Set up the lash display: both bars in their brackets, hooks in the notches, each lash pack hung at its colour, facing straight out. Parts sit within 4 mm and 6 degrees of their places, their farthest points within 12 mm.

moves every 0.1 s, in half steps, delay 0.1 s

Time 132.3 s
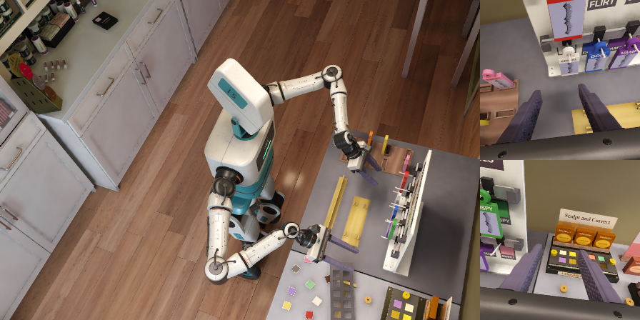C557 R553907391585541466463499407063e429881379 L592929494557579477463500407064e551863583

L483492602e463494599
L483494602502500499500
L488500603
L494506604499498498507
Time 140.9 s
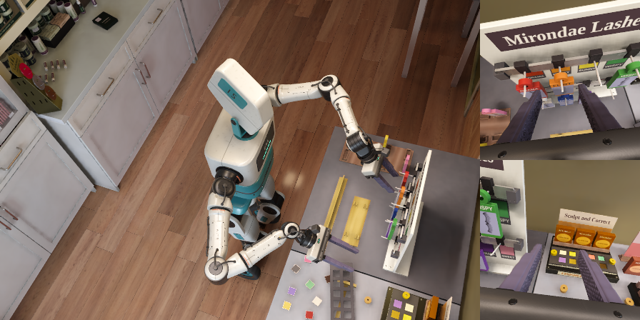C557 R553907391585541466463499407063e429881379 L598892463556580477462500408064e546847551

L487504554
L496526570499498498500
L501542583500498497500
L506552592500500497500e506518592
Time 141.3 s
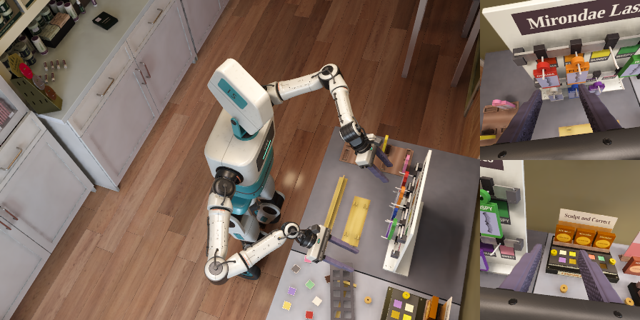C557 R553907390585541466463499407063e429881379 L596895476558578477463500407064e548845564

L507554594498500497500
L505554595498498497500
L505556595500498497500
L505556595500500497500
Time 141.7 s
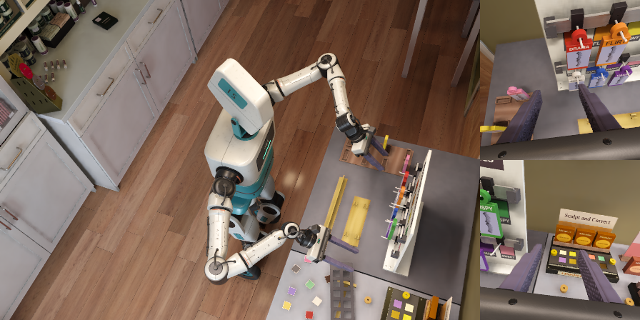C557 R553907391585541466464499407063e429881379 L597906497560576476463500407064e548851586

L507554594499500498500e474534590
L510554595498498497500e466530586
L513554592499498496507
L517556591500498497500
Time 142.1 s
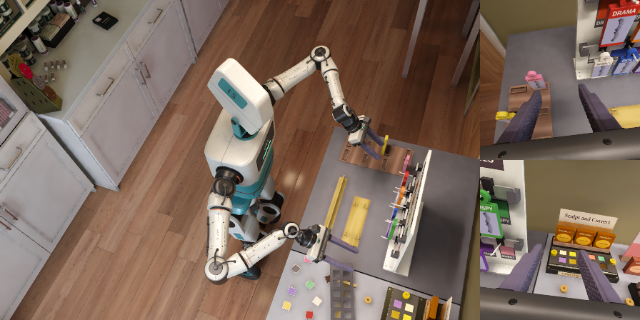C557 R553907391585541466464499407063e429880379 L598918518563574475464500407064e542859606

L524556591499500496500
L530558589499500496500
L535556588499498496500
L540556585499498496500
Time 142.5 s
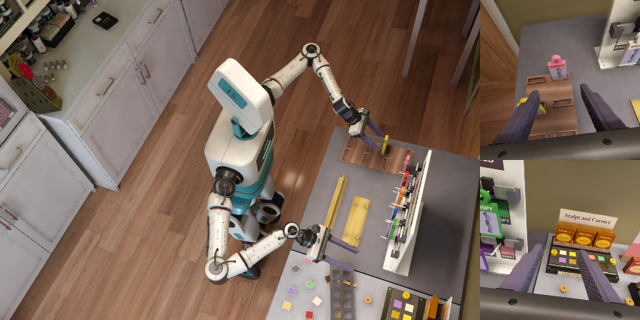C557 R553907391585541466463499407063e429881379 L604931538565572475464500407071e532868622

L542552578498500497500
L535542561498500497500
L523528542
L513514521e496498501
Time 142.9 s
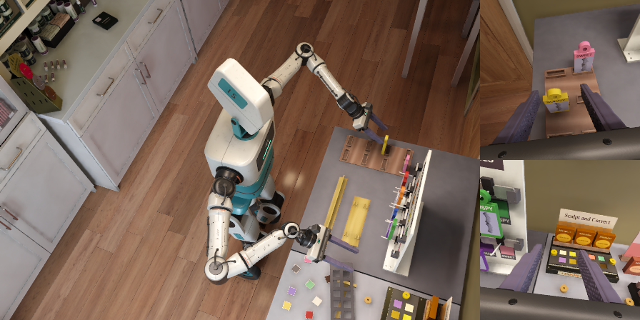C557 R553907391585541466463499407063e429881379 L612941554567570474464500407071e524873629

Le500494497
hold
L500498500
hold
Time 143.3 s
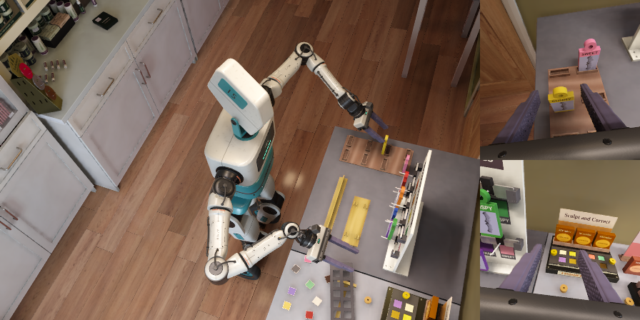C557 R553907390585541466463499407063e429881379 L613942555567570474464500407071e524873629

L500502500
L506518498
L514534495502500499500
L515544494
L515546494
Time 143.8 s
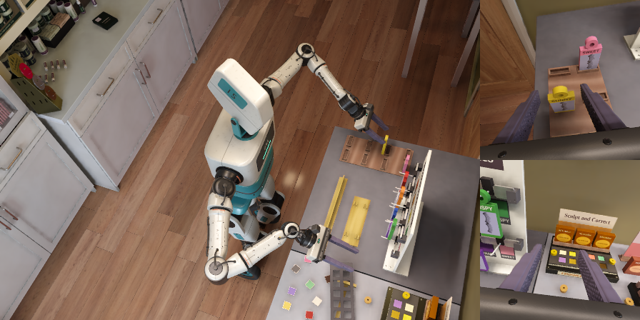C557 R553907391585541466463499407063e429881378 L614946555567570475464500407071e526874628

L514540495
L511532495500500500478
L506520498
L502510499
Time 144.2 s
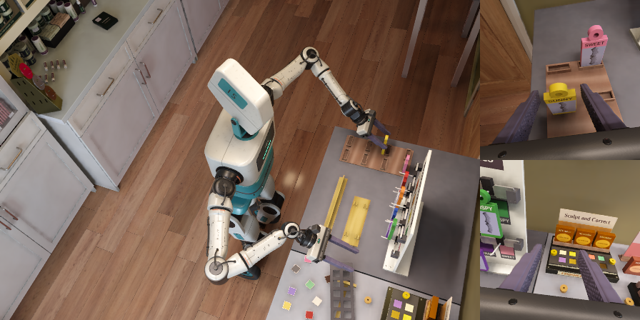C557 R553907391585541466463499407063e429881379 L617955554567570475464501407071e530876624

hold
L500500500
hold
hold
hold
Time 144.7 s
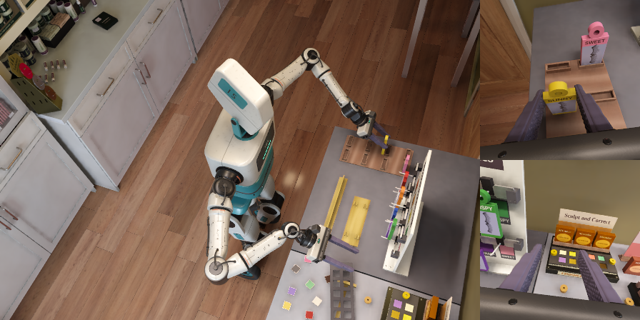C557 R553907391585541466463499407063e429881379 L618956554567570475464501407051e530877624

hold
L500480500
L499462498
L498452494
Re500500500 L495452486e497478502
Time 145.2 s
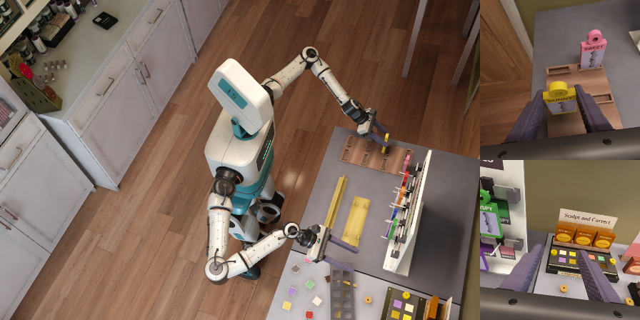C557 R553907391585541466463499407063e429881379 L617951553567570475464501407051e529875625

L492456471
L488464457501500502500
L481468437
L474466420501500504500
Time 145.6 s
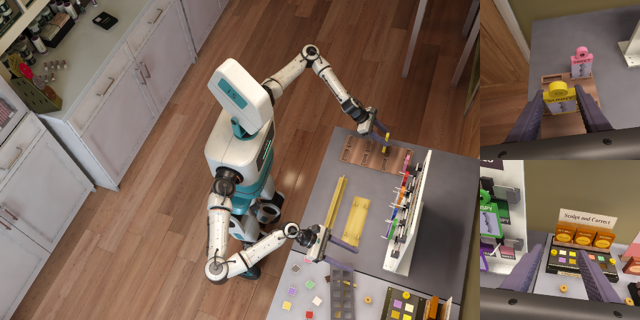C557 R553907391585541466463499407063e429881379 L615942546567570475464501407051e531872624

L472464411501500504500
L470464408501502504500e542476442
L470462408502502503500e542470432
L470462408502500503500e540474429
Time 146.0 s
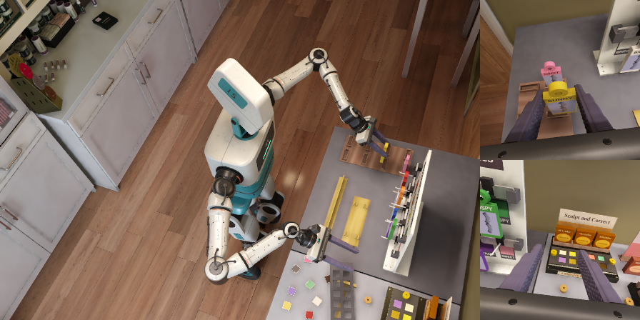C557 R553907391585541466463499407063e429880379 L609934526564572475464500407051e539868613

L470464408501500504500e534474428
L471462410
L471462410501500504500
L470464408
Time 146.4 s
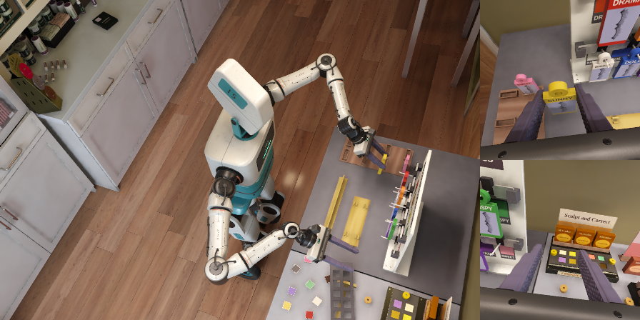C557 R553907391585541466463499407063e429881379 L602926506563574476464501407051e547862597

L472462407500502503500e516476417
L471462410501502504500e509470414
L471462410e504474410
L470464408501500502500e498478410
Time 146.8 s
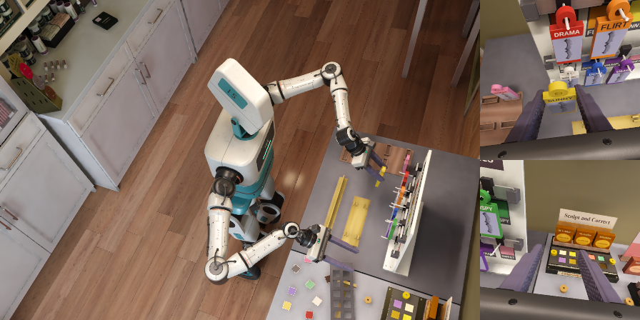C557 R553907391585541466463499407063e429881379 L596917486560577477463500407051e551857578

L470462408501500504500
L471462410501502504500
L471464410
L471464412501500502500
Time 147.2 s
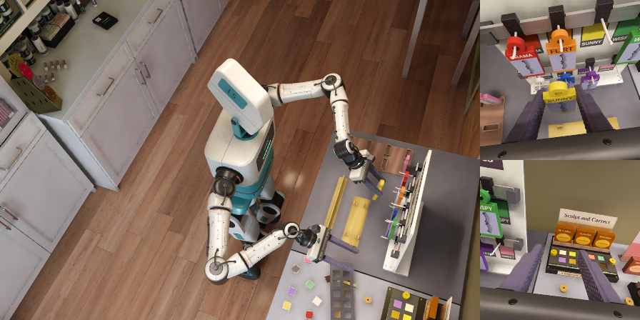C557 R553907391585541466463499407063e429881379 L590909465558578477463500407051e550853558

L475468422500500503500e473486418
L484476435500502503500e473486436
L500484453e481498450
L514494465500500500500
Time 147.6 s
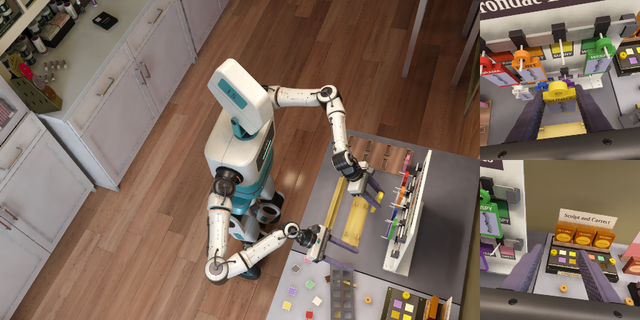C557 R553907391585541466463499407063e429881379 L585903449556580478463500407051e544850540

L524502475
L529504482
L520502490
hold
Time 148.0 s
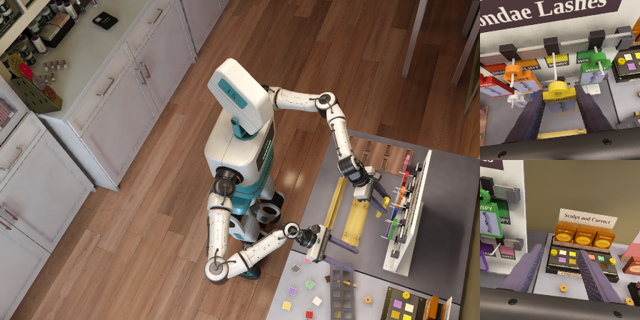C557 R553907391585541466463499407063e429881379 L590903444556580478463500407051e541852533

hold
L501500502
L501500502
hold
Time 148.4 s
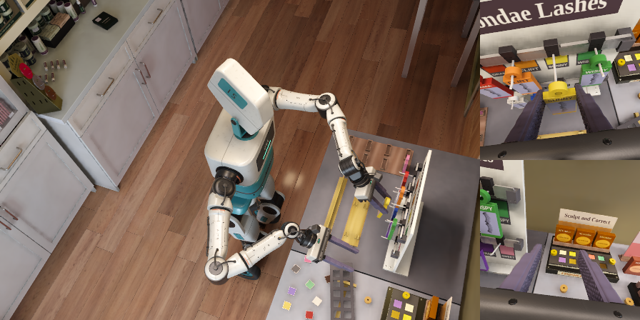C557 R553907391585541466463499407063e429881379 L591903444556580478463500407051e541853533

L504502499
L512504496
L517508493
L521508492
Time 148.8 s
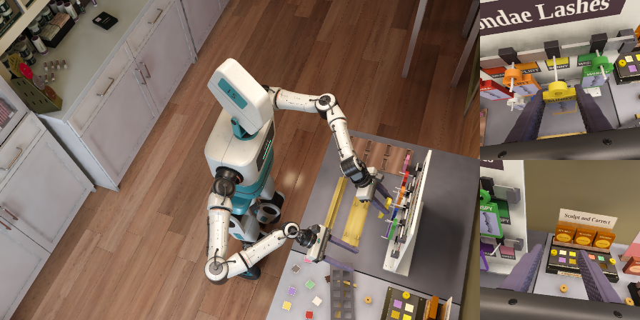C557 R553907391585541466463499407063e429881379 L592904443556580478463500407051e541853533

L523506491
L522506489500502497500
L520506490498502494500
L521506492497500492500
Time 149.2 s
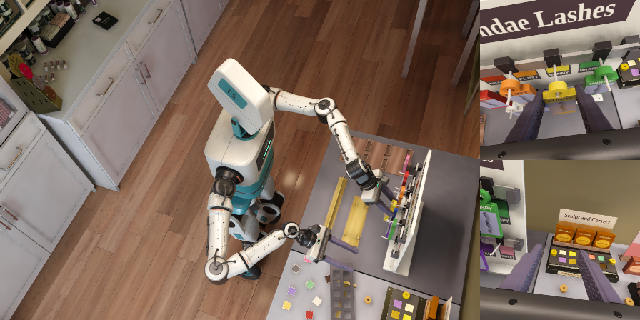C557 R553907390585541466463499407063e429881379 L597905441557579478462501407051e540856529

L521504492497500492500
L519504491497500492500
L514504495
L506502498
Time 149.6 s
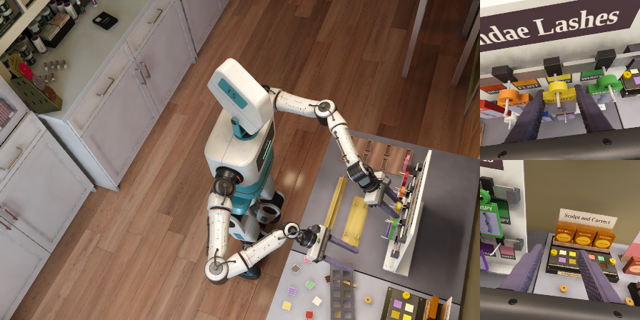C557 R553907391585541466463499407063e429881379 L602907440561576476462501407051e540858528

hold
hold
L500500500500500500512
hold
hold
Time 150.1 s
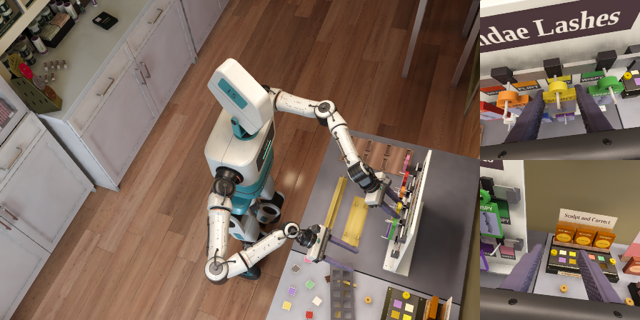C557 R553907391585541466463499407063e429881379 L602907439561575476462501407051e540858528

hold
L498498501
L488484507
L474468512e503470518
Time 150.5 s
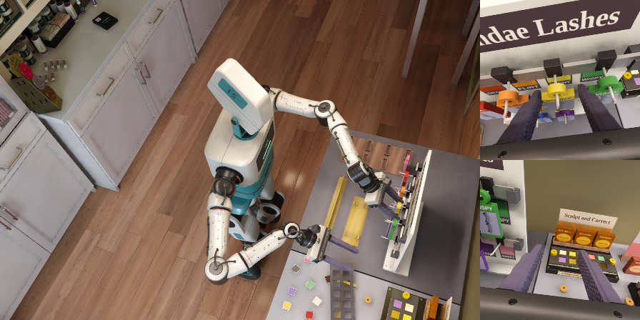C557 R553907390585541466463499407063e429881379 L602906440561575476462501407063e540858528

L459450518e502456526
L449438522
L456448527500500500500
L470468534
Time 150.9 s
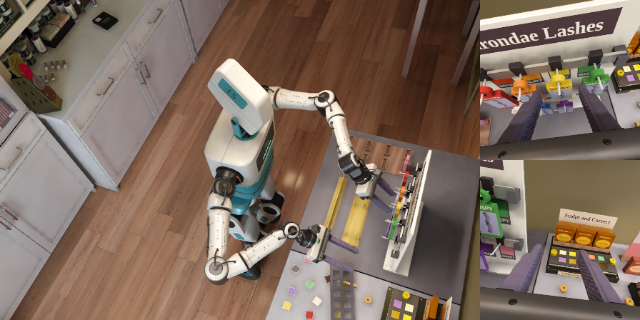C557 R553907391585541466463499407063e429881379 L592895444561575475462501407063e541850534

L483488542
L495504548500500500500
L508524561499500498500
L518542576e528512576
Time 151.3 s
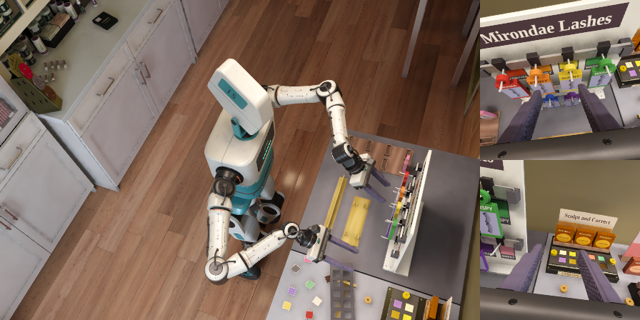C557 R553907390585541466463499407063e429881379 L589893454562574475462500407063e544846544

L527552584e525514581
L528554586499500498500e521520586
L531556586e517526584
L534556587500500500507e510528582
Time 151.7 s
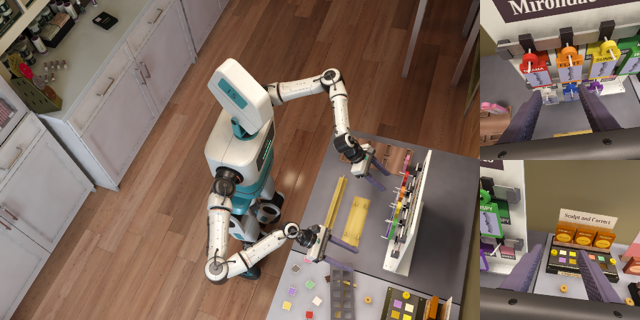C557 R553907391585541466463499407063e429881379 L595904472563573474462500407063e549850562

L537556585500500500500e505530578
L542556581500500497500e501532576
L546554580e497534571
L549556578499498498500e494534566
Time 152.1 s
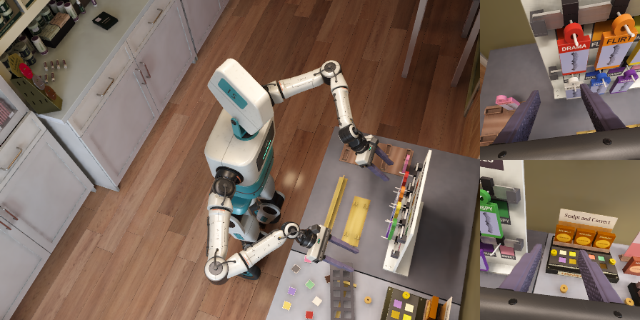C557 R553907391585541466463499407063e429881379 L603917491564572474462500408070e550856580

L554554574e491530559
L559554574499500498500
L560554572500500497500
L562552571500500497500
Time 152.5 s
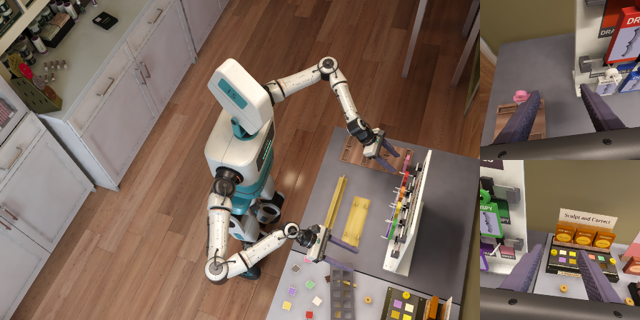C557 R553907390585541466463499407063e429881379 L616929508565571473462500407070e549864594

L561550570499500498500e489524533
L558550566499500498500e490522527
L546540553e493518518
L532526536500500497500e495512511
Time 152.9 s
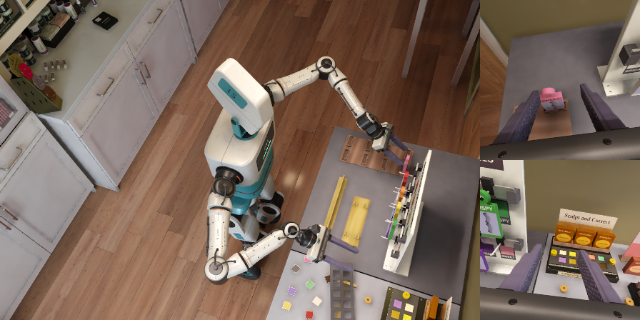C557 R553907391585541466463499407063e429880379 L629940523566570473462500407070e546870601

L515512517e498504504
hold
L500498500
hold
R501500502
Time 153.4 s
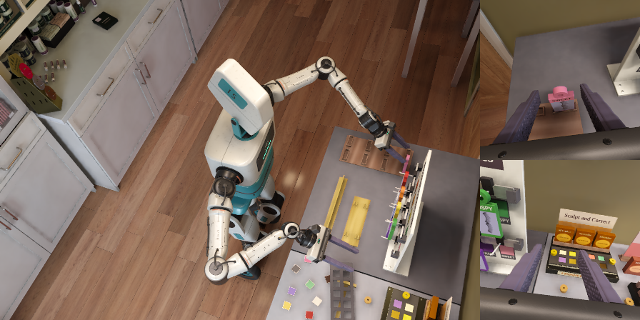C557 R553907391585541466463499407063e429881378 L631943526566570473462500407070e546871602

R502500503 L499500506 B501500498
R503500508500498500500 L495500514500498500500 B502500494
R501500512 L492500516 B504500489
R501500514500496500500 L489500518498496501500 B506500486
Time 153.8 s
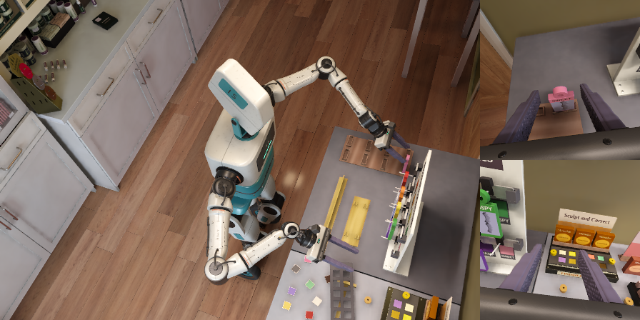C557 R553907390585541466463499407063e429881378 L631943525566570473462500408070e546871603

R505502516500496500500 L488500528 B507500483
R509502523500496500500e510494497 L487502539500496500500 B507500481
R511500529500494500500e516494498 L485500543500494500500 B507500480
R515498531500492500500e520506500 L483500547500492500500 B507500480
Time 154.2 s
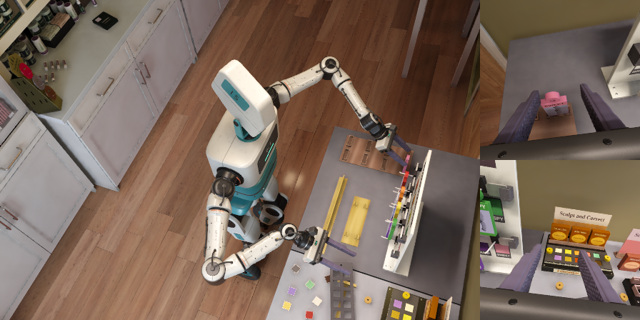C557 R550907388584540464461499408063e426881378 L632943521566570471460500409070e550872602

R518500531500492500500e519508499 L485500551500492500500 B507500481
R518500529500494500500 L488500551500494500500 B506500483
R518500529500494500500 L490500547500494500500 B505500486
R519500526500494500500 L491500541500494500500 B504500490
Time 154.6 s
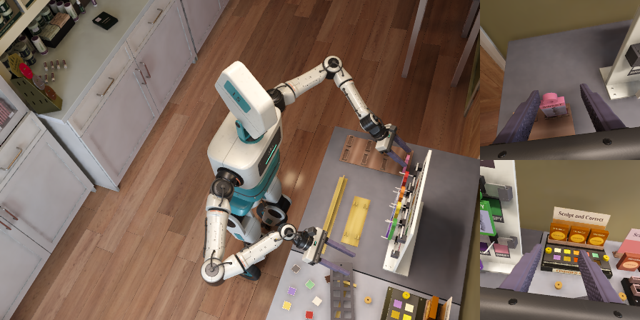C557 R549907388584541464461499408063e426882378 L632942521566570471459500409070e553872603

R519500519500494500500 L495500534500494500500 B503500494
R518500514 L497502527
R514500512500498500500 L498502521501496502500
R510498510500498500500 L499500516
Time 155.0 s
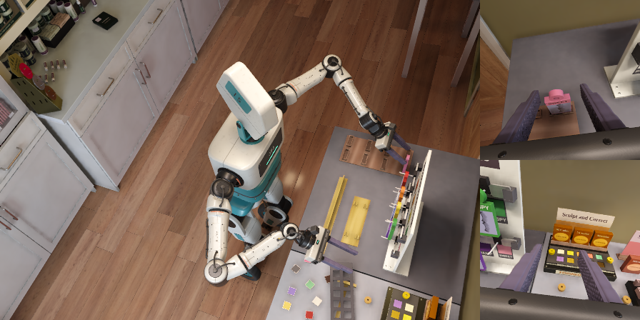C557 R552907390585541465462499407063e429883378 L632943524566570472461500408070e553873606

R506498505500498500500 L500498507
R504500502 L501500504
hold
hold
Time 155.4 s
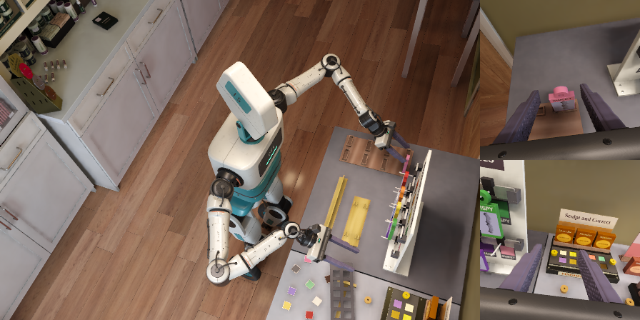C557 R554907391585541466464499407063e430883378 L632942526566570473462500407070e552873607

R500500500 L505512496
L510524493
L512532493
L512536493499500498500
